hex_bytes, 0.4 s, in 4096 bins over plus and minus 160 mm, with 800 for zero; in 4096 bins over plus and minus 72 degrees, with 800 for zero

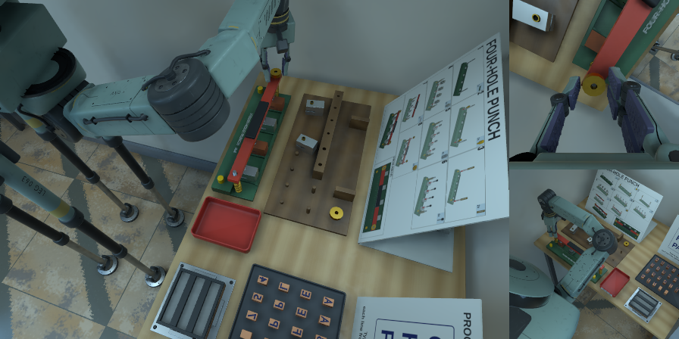R 18 576 666, 0 100 0, -98 0 -19, 37. Base. Camera 687, -6 85 52, 100 7 0

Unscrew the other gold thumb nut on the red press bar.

8008008007FF800806ECE800800800
